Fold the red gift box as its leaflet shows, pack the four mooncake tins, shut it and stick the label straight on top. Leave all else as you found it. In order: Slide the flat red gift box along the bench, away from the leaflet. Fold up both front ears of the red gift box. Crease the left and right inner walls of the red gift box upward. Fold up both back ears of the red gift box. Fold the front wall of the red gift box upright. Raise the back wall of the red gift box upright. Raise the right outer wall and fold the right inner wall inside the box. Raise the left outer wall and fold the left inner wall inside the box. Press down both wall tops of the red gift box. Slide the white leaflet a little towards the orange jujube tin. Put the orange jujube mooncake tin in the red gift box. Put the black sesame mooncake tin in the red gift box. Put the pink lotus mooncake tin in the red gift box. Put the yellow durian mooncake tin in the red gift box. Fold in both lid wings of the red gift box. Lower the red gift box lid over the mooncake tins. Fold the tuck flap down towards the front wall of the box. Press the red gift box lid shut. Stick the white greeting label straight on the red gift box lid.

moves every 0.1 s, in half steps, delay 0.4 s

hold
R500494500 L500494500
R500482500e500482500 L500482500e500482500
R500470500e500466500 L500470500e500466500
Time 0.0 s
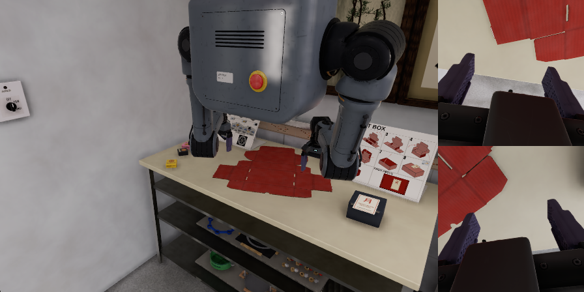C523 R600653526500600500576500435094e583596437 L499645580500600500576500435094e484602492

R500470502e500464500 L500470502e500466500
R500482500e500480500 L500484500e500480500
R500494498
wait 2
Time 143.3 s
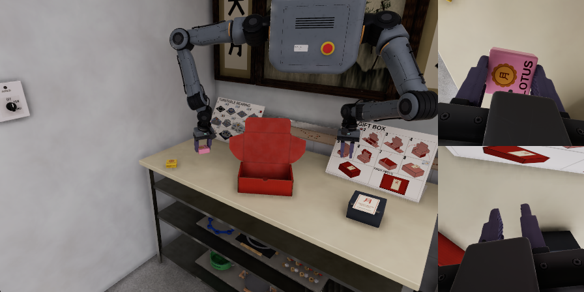C523 R648652563500599488591495458027e664569485 L476656600491596525594500535058e457522608

L562500412500530500500
L566500416500528500500
L569498422500526500500
L578498441500520500500e522544441
L589498462500514500500
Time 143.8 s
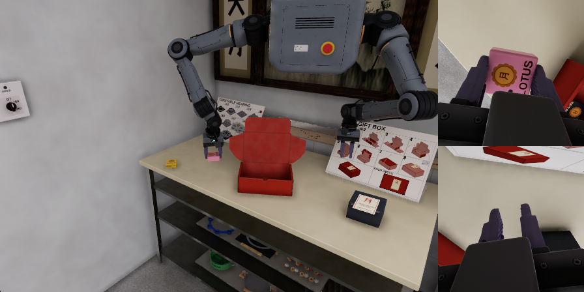C523 R648652563500599488591495458027e664569485 L491655574499596527600500506058e456533591

L599500485
L607500495500502500500
L610500501
L610498503
L608498503
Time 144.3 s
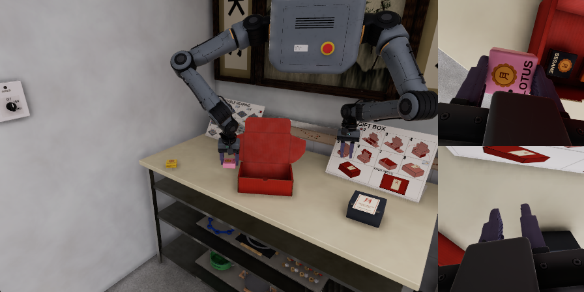C523 R648652563500599488591495458027e664569485 L512654556504596527599500484058e461545574

L608498503
L608498501e575542431
L600498501e577534433
L562498500
hold
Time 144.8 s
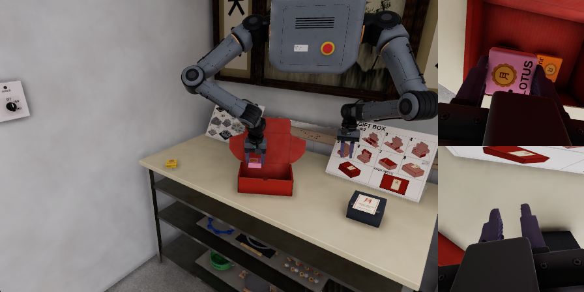C523 R648652563500599488591495458027e664569485 L542654556504596527599500484058e474559557

L498500502
hold
L502504502
L501530514504500498500
L502556526508500499500
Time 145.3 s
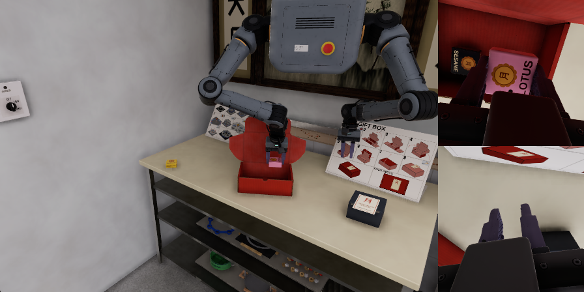C523 R649652563500599488591495458027e664569485 L562654556504596527599500484058e489566544

L506566532508500499500
L506568532508500499500
L504568534508500499500
L504566530506500498500
L503562518
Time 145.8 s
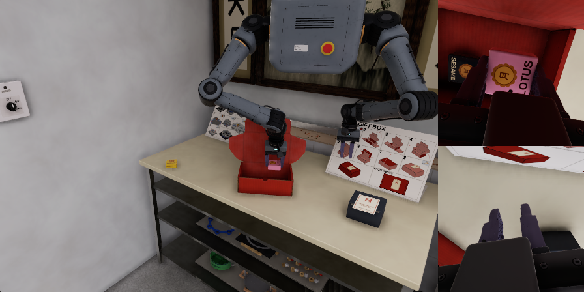C523 R648652563500599488591495458027e664569485 L562660559505595530599500484058e490569547

L502552504500500500514e519520513
L500530500
L500510498500502500500
hold
hold
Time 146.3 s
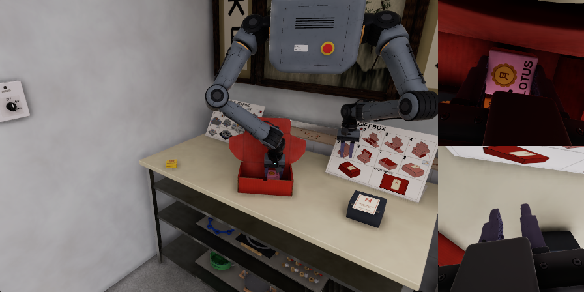C523 R648652563500599488591495458027e664569485 L564679567506593536599500484058e496576551

hold
hold
L497456486
L494410472
L490396465
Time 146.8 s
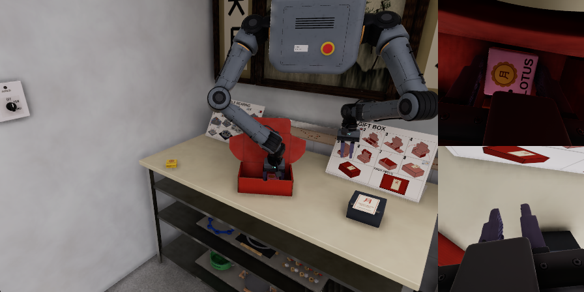C523 R648652563500599488591495458027e664569485 L564683567506593536599500483072e498577552

L488402469500500500511
L472420474
L447442478498500500500e451460509
L419468486496500502500e436458532
L400488493496500502500e429454547
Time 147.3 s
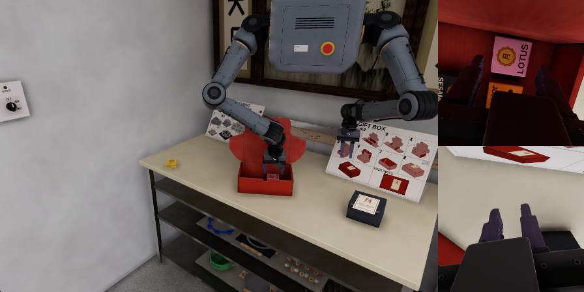C523 R648652563500599488591495458027e664569485 L563668562506593536599500483072e492571548

L392498495496500502500
L390500495496500500500
L390500495496500500500
L390500495494500502500
L392502497494500502500
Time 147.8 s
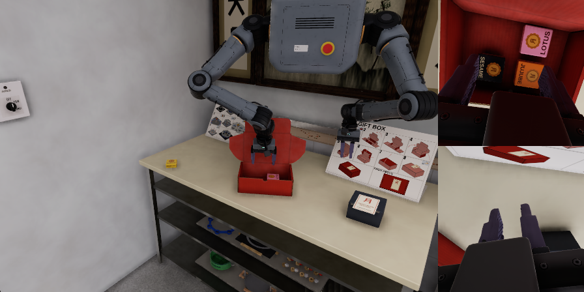C523 R648652563500599488591495458027e664569485 L546654557506594533599500483083e477560552

L395504505496498502500
L400504519496496502500e475466570
L405506536498494500500e481472579
L408512554500492500500
L412512560500490500500
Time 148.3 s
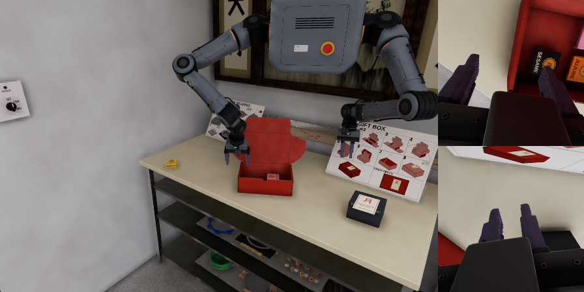C523 R648652563500599488591495458027e664569485 L516655556505596529599500483083e462545569

L413512564498490500500
L415514568498490500500
L415514568500490500500
L415512566500490502500
L413512564500490502500
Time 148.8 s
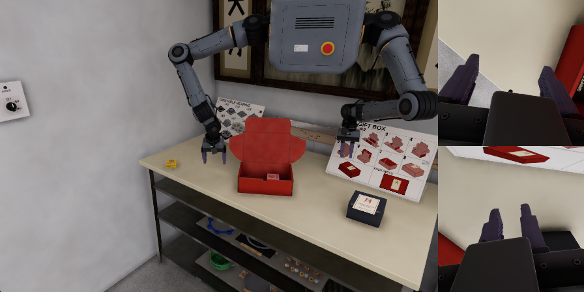C523 R648652563500599488591495458027e664569485 L489657566503596528599500490083e457535587

L413512566500490500500
L413512566500490500500
L415512566500490500500
L415512566500490500500
L413512566500490500500
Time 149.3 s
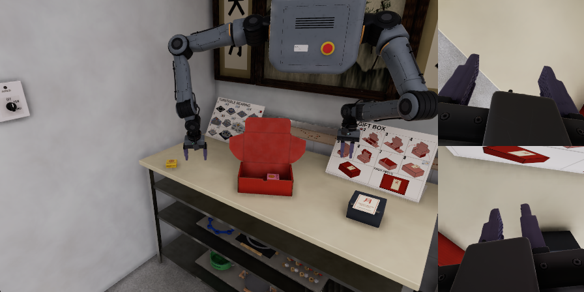C523 R648652563500599488591495458027e664569485 L465661585500596527600500499083e456527600

L413514564500490502500
L422512561500490502500
L453506537
L483502511500498500500
L500502498
